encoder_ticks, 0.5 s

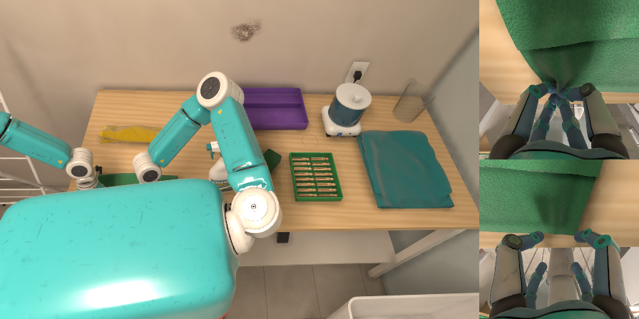R joints 100 18 -111 115 -83 45 70, 230 -22 49, -22 3 -97, -79 -60 16, 64, tips 0 -39 123, 38 0 123, 0 38 123, -38 0 123. L joints 96 38 -123 117 -81 44 30, 282 169 22, -26 4 -96, 57 -80 -19, 0, tips 0 7 117, 12 0 124, 0 -6 125, 0 0 126. Torso joints 555. Base. Camera -204 -152 992, 54 -15 -83, -18 -98 7
3184,2256,788,3356,1108,2562,2842,64,0,-39,123,38,0,123,0,38,123,-38,0,123,3145,2475,643,3381,1125,2553,2393,0,0,7,117,12,0,124,0,-6,125,0,0,126,555,0,0,2048

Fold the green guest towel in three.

3130,2224,773,3287,1109,2554,2798,64,0,-39,123,38,0,123,0,39,123,-39,0,123,3144,2475,643,3380,1124,2552,2392,0,0,-7,107,-25,0,91,0,32,86,41,0,87,555,0,0,2048
